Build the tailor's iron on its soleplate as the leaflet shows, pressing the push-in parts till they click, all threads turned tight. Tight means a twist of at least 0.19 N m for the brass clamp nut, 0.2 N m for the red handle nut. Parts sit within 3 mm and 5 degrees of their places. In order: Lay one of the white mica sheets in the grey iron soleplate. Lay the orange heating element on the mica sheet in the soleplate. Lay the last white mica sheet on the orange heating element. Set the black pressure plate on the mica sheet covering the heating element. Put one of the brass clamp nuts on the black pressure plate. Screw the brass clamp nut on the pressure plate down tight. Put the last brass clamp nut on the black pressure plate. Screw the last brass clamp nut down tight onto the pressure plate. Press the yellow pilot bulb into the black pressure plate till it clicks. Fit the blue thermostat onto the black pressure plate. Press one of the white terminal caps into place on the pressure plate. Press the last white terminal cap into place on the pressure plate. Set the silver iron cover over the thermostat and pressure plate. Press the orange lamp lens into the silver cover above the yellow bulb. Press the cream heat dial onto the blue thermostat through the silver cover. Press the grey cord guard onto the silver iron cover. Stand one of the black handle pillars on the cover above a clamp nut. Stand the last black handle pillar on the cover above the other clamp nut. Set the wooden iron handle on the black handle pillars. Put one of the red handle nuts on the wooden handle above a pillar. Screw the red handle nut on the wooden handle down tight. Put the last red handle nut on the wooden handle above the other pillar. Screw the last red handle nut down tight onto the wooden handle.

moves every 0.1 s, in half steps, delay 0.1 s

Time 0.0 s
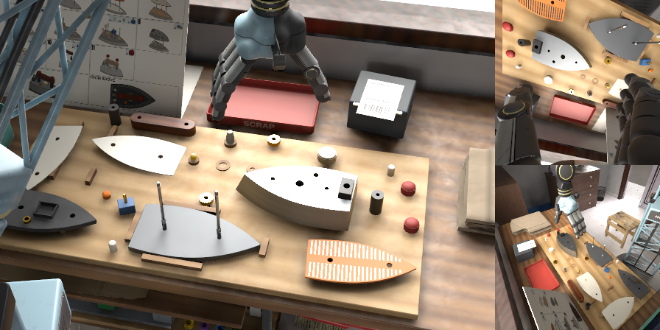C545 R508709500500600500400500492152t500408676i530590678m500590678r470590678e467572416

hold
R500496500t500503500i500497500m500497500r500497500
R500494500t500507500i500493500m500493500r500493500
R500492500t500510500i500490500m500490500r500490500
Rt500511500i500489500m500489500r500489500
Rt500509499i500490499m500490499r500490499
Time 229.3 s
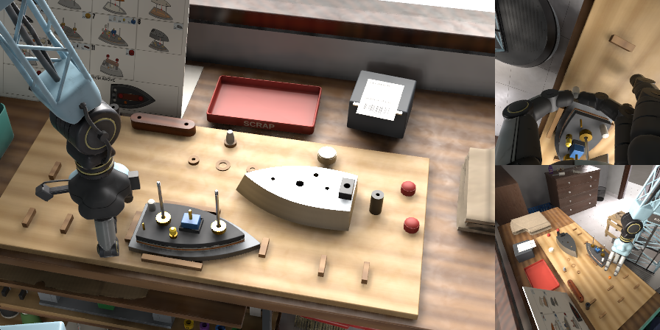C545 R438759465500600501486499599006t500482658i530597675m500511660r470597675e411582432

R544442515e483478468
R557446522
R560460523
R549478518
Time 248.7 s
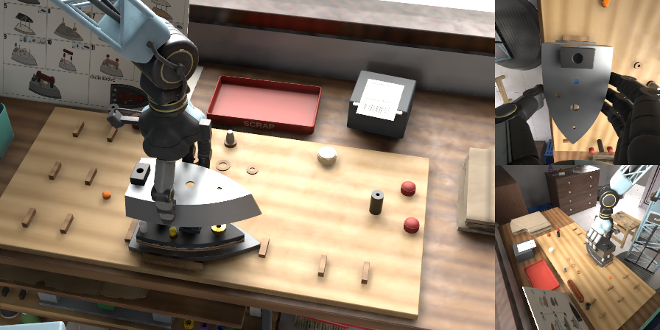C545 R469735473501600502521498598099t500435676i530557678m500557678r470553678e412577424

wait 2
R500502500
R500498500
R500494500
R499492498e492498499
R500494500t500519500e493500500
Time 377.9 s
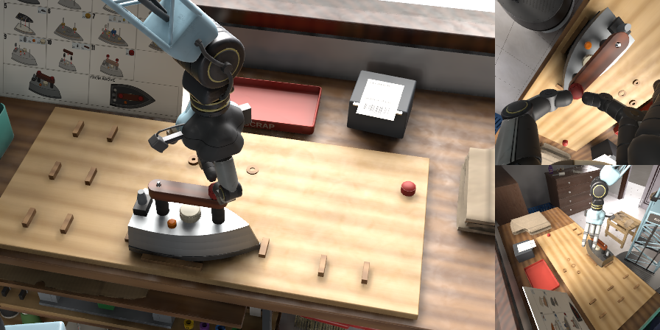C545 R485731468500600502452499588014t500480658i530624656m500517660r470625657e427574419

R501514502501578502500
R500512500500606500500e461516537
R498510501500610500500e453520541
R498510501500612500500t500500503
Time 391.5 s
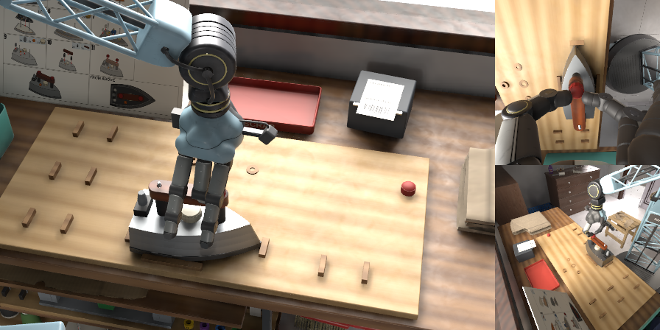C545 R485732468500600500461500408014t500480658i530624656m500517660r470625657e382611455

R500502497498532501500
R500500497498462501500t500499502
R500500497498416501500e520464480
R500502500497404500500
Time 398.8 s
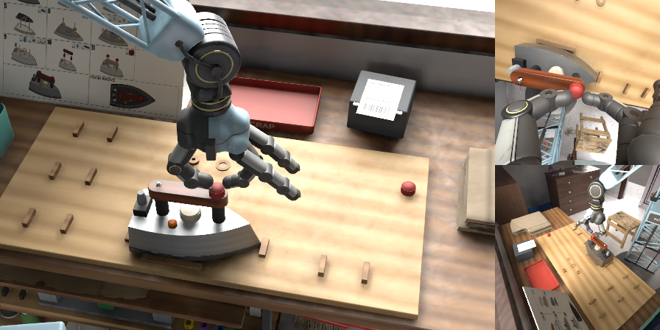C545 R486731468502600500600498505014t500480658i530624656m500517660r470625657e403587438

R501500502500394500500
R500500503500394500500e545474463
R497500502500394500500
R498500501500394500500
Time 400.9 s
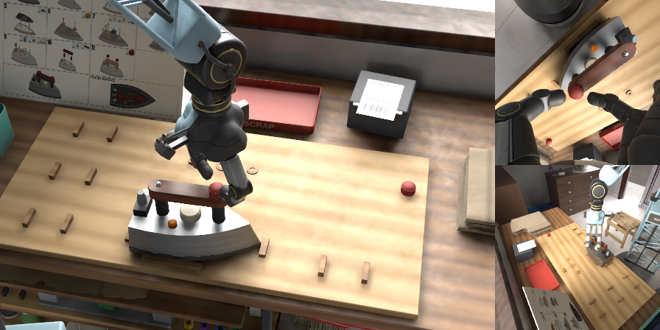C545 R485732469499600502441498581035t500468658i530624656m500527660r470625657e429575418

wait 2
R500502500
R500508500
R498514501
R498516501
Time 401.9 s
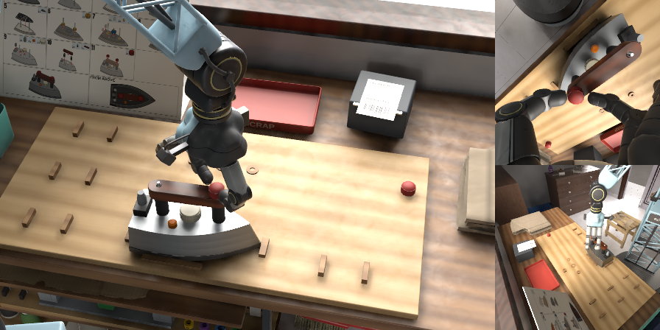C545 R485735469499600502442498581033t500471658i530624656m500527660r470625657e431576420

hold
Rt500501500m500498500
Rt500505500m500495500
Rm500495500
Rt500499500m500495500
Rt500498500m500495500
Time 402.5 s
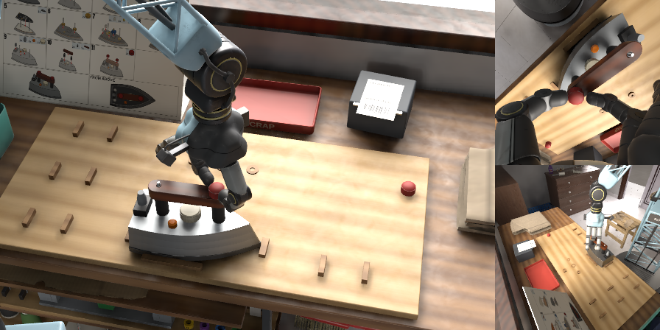C545 R485735469499600502442498581027t500473658i530624656m500523660r470625657e431576421

Rm500495500
Rt500501500m500499500
Rt500509496i500499502m500489494r500496503
Rt500516492i500496504m500478486r500493506
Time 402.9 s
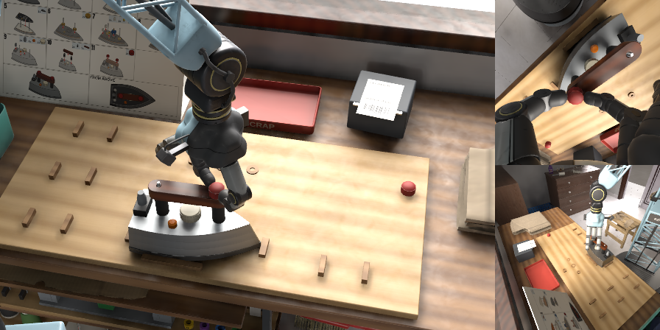C545 R485735469499600502442498581026t500471658i530625656m500520661r470625657e431576421

Rt500521489i500493506m500471480r500493506
Rt500519490i500493506r500492506
Rt500520490i500492506m500470481r500492506
Ri500492506r500492506
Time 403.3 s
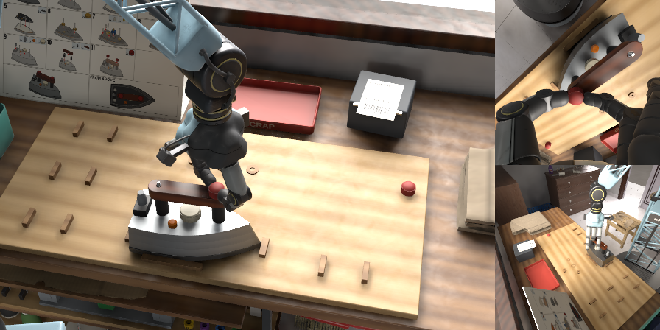C545 R485736469499600502442498581021t500474657i530618662m500519659r470616664e431576421

Ri500492506r500492505
Ri500492505r500492505
Ri500492505r500492505
Ri500492505r500492505
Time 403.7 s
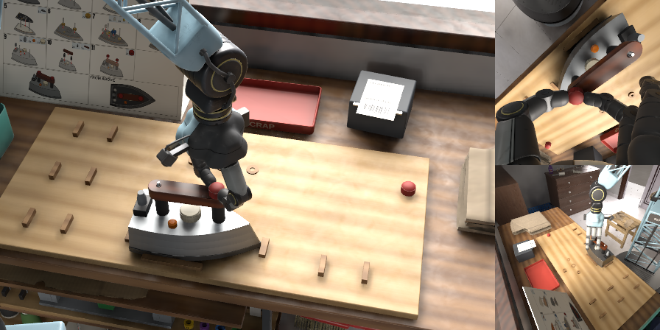C545 R485735469499600502442498581021t500474657i530609669m500519659r470606670e431576421

Ri500492505r500492504
R500500500500508500500i500492504
R500500500500520500500
R500500500500536500500r500496501
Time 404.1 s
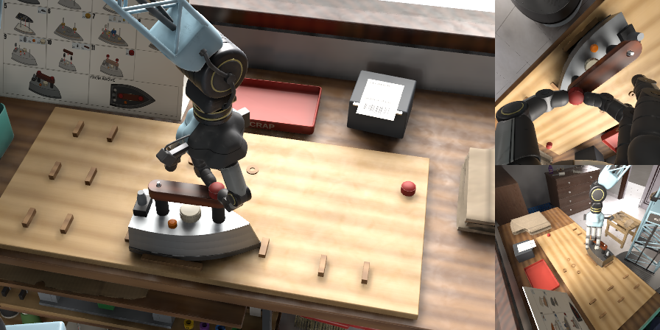C545 R485736469499600502444498583021t500474657i530599675m500519659r470598675e431576421

R500498500500550500500i500496501
R500498500500560500500e470506517
R500500500500568500500
R500500500499570498500
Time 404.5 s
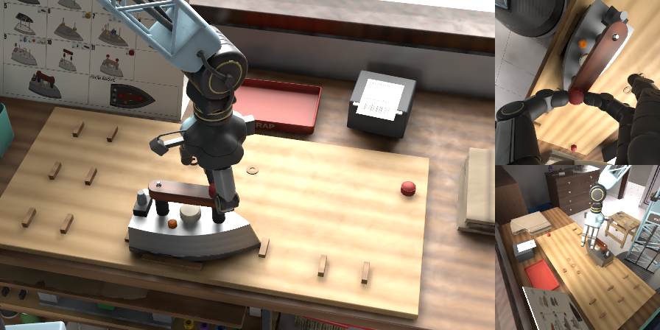C545 R485735469499600503477497597021t500475657i530594676m500519660r470594676e428577423

R500500500499572498500
R500500500499572498500
R500500500500570500500
R500500500500566500500
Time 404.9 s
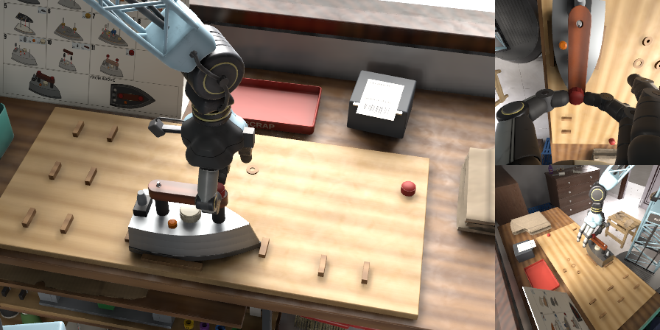C545 R486736469501600503526497597020t500475657i530594676m500518659r470594676e422579426

R502498499500558500500e468514521
R502498499499544498500
R502498499499532498500
hold
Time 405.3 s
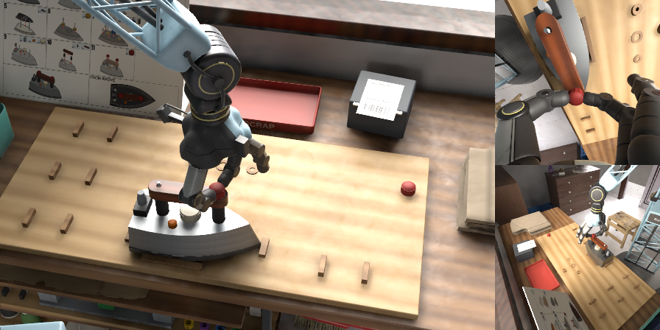C545 R486736469502600502558497581019t500475657i530594676m500518659r470594676e416581430

hold
R502500499500502500500
hold
hold
R500498500498508501500
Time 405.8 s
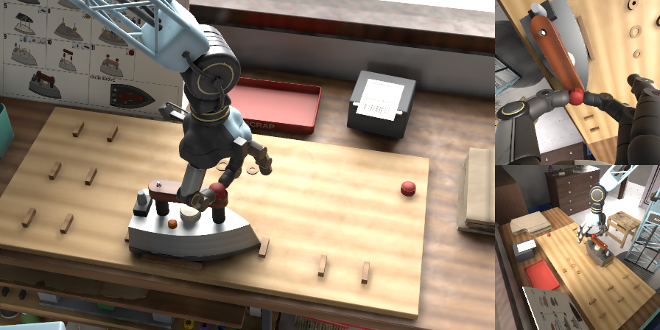C545 R486736469502600502562497579019t500475657i530594676m500518659r470594676e415581431

R500498500498516501500
R502498499500528500500
R502498499500536500500
R502500499500540500500
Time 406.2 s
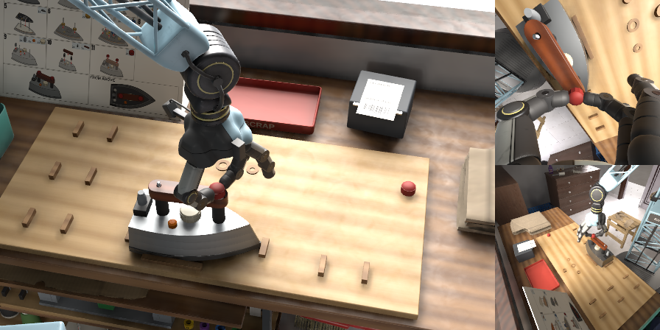C545 R486736469502600502571497570019t500475657i530594676m500518659r470594676e414582432

R500500500500540500500
R500498500500534500500
R500500500500524500500
R500500500500514500500
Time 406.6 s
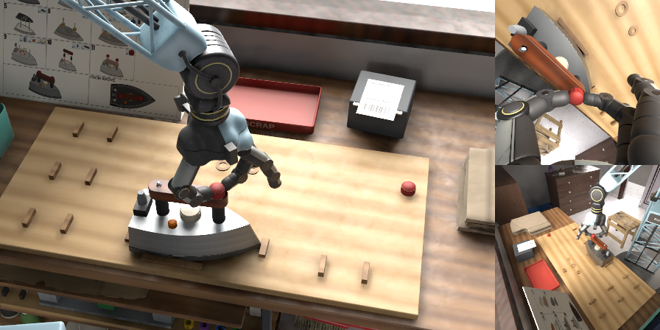C545 R486736469503600502586497551019t500475657i530594676m500518659r470594676e411584434

hold
hold
R502498499498510501500
R502498499498518501500
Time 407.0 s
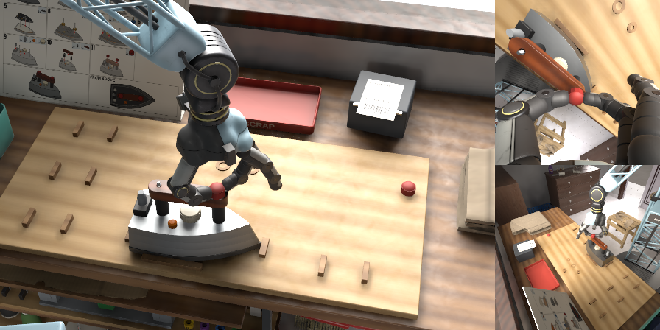C545 R486736469503600502587497549019t500475657i530594676m500518659r470594676e410584434

R500500500500528500500
R500500500500536500500e479514516
R500500500501542502500
R500500500498542501500
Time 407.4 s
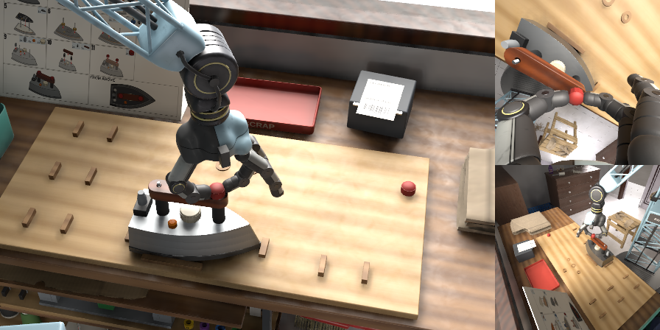C545 R486736468503600501595497531019t500475657i530594676m500518659r470594676e408585436

R500500500500534500500
R500500500500524500500
R500500500501514502500
R500500500498508501500
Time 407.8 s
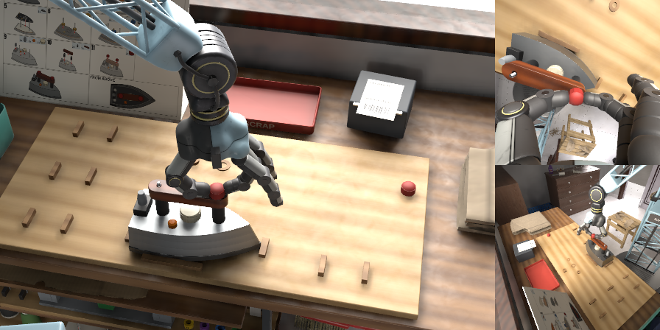C545 R486736468503600501599497513020t500475657i530594676m500518660r470594676e405587438

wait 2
Rt500515492m500477486
Rt500505498m500491496
Rt500499500m500499500
Rm500500501
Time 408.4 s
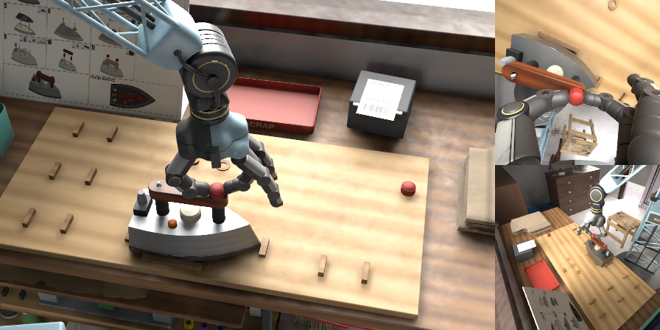C545 R486735468503600500599497512020t500475657i530594676m500518660r470594676e404588438

Rt500499500m500501500
Rt500499500
Rt500497499i500504498m500503499r500504498
Rt500495500i500513494m500507499r500512494
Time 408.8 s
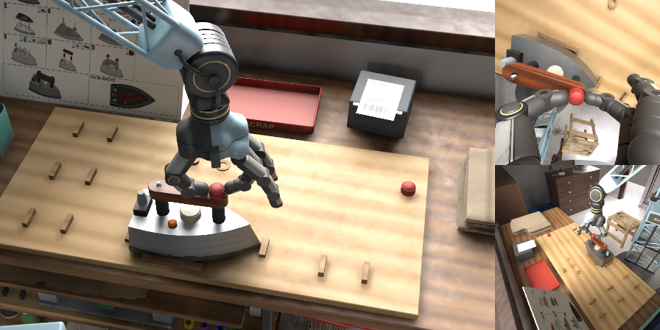C545 R486735468503600500599497510024t500473658i530594676m500520660r470594676e404588439

Rt500495500i500517491m500508499r500516491
Rt500498500i500520488m500505500r500521488
Rt500501500i500518488m500501500
Rt500502500r500511492
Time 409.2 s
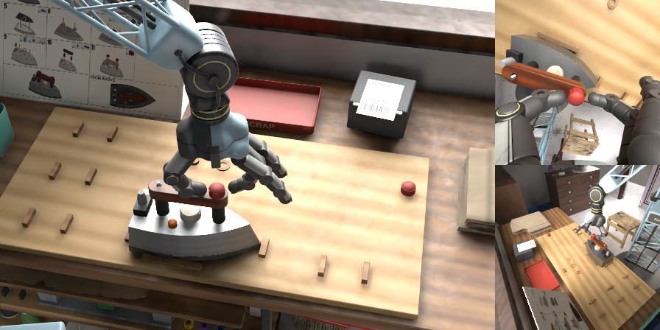C545 R486736468503600500599497510035t500469657i530613666m500527660r470614666e404588439

Ri500508494r500508494
Ri500503497
Rt500501501i500502498
Rr500502498
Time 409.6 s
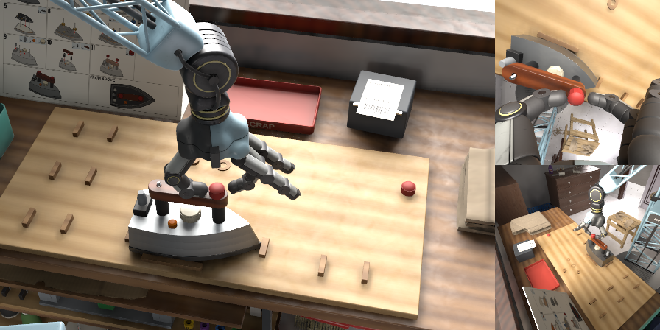C545 R486736468503600500599497510033t500470657i530622659m500527660r470623658e404588439

R502492499t500498500i500504496m500503500
R502476499
R508462501500494500500e494486485
R520458507500486500500i500504496e505486486
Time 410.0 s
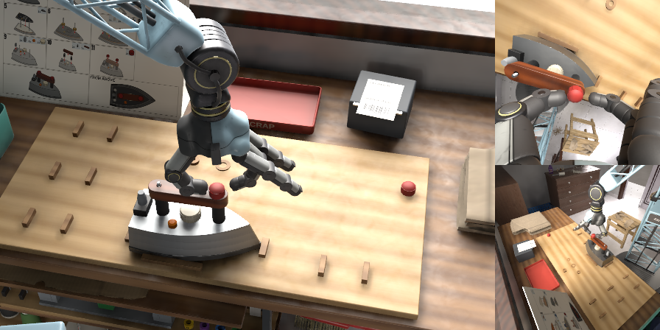C545 R486733468503600500599497510036t500469658i530622660m500529660r470624657e404587438

R545468516500472500500t500499500i500503497e529494495
R574480525500456500500e558504507
R592496528500444500500e580516517
R601508531500436500500e592524523
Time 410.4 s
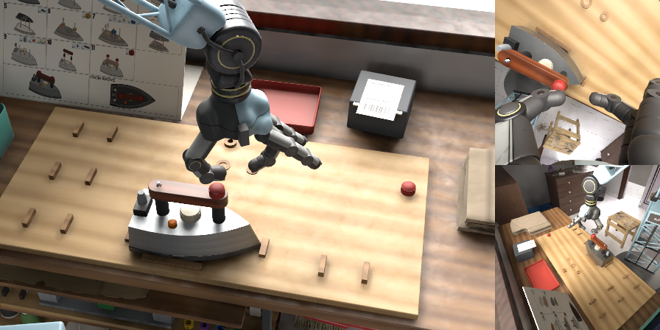C545 R497727472503600501594497533038t500469657i530621660m500529660r470625657e409586436

R604516532500434500500i500503497e598530524
R607520535501432502500e602536523
R611526537501432502500
R612532536502430499500i500503497
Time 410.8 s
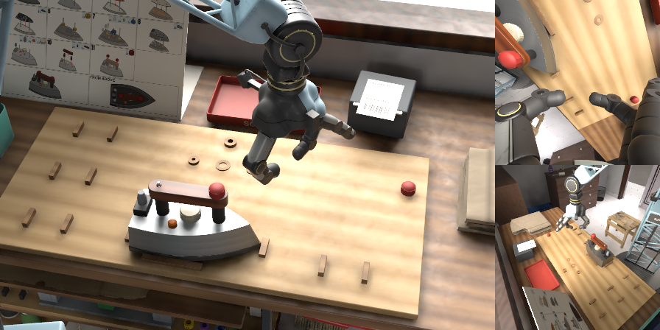C545 R518730479501600501569498572038t500468657i530620661m500529660r470625657e428592442

R612536536502432499500
R609538535502432499500
R608542536502432499500i500503497e603564510
R608544536502432499500e600570507
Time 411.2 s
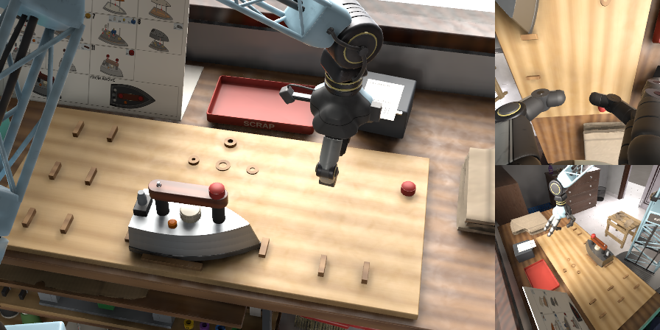C545 R540737486500600501528499596038t500468657i530619662m500529660r470625657e450602445

R607546535503432500500i500503497e601576504
R607550535504434499500i500503497
R600552532503438498500
R587552529503444498500
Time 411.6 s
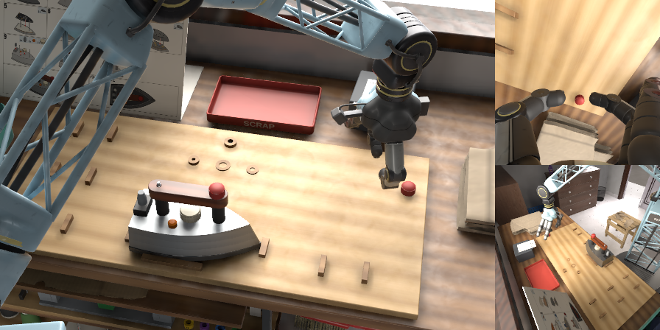C545 R561747493499600501481499598038t500468658i530616664m500529660r470625657e470618446

R569548525502456499500
R548542517502470499500i500506495
R524532512502484499500
R508516504
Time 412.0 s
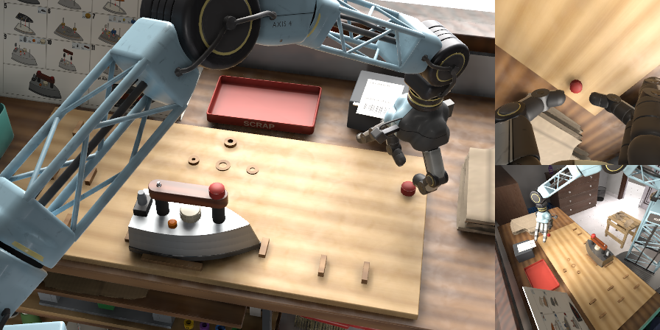C545 R574756497499600501455499589038t500468658i530616664m500529660r470625657e485633445

Ri500505496
R499500498502500499500i500505496
Ri500505496
Ri500504496
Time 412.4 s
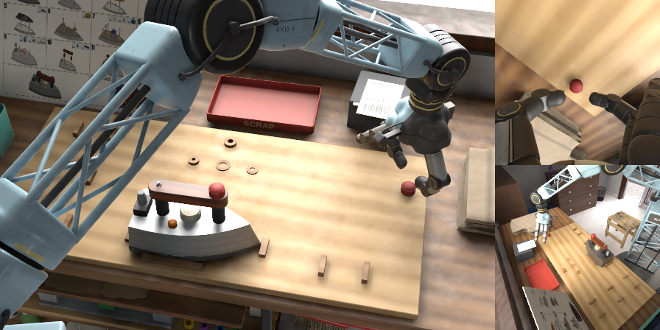C545 R575757498500600502453498588038t500468658i530621660m500529660r470625657e486635445

Ri500503497
R500510500
R500524500
R500538500
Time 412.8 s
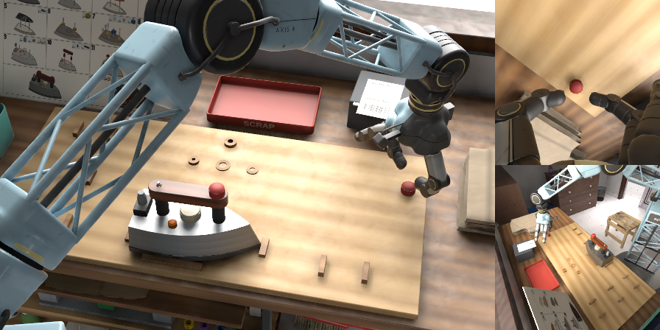C545 R575758498500600502453498588038t500468658i530624657m500529660r470625657e486635445

R500542500
R500534500
R500522500
R500512500
